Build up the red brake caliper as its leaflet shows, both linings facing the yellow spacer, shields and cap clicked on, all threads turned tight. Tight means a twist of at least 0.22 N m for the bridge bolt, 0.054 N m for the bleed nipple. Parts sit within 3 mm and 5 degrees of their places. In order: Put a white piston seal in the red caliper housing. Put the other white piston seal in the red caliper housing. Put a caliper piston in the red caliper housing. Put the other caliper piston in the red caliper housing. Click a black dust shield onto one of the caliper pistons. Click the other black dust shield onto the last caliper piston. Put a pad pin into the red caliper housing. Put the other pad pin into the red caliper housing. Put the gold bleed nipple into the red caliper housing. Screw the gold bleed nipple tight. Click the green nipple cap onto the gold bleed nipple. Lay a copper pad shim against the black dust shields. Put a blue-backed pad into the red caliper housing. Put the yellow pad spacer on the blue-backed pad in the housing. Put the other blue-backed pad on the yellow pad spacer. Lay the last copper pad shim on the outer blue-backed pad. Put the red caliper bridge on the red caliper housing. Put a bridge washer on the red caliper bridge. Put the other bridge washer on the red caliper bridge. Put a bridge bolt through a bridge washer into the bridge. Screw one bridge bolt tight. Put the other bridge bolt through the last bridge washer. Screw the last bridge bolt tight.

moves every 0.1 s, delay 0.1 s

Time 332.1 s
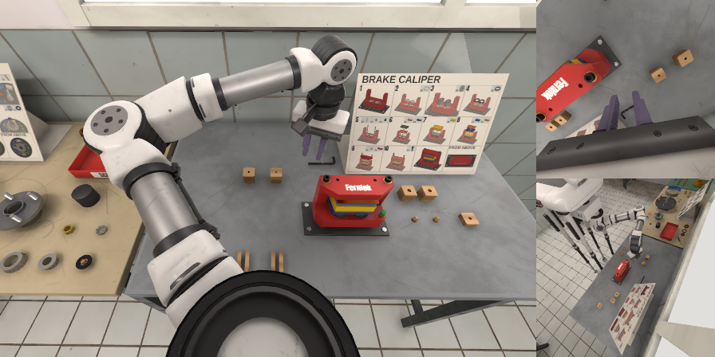C552 R527606354499600500406500535024e446562320 E497552

hold
hold
hold
hold
B499498500
B494493500
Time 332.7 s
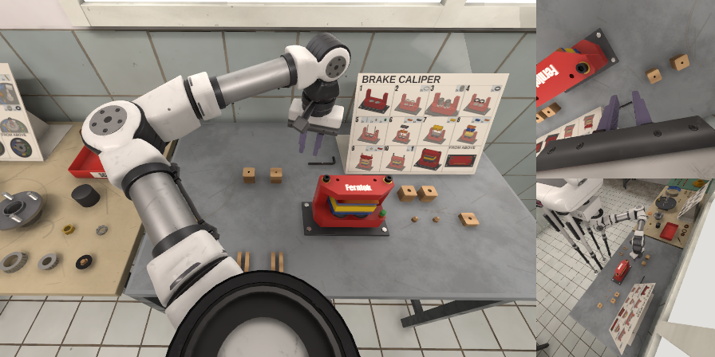C552 R526606356499600499404500529024e446561319 E497552

B487485500
B480476500
B475469500
B471464500
B468461500
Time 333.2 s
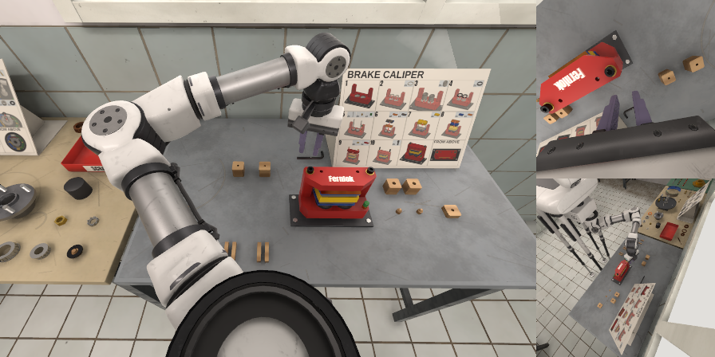C552 R526606356500600499404500529024e444562321 E497552

B466459500
B466459500
B468461500
B471465500
B475470501
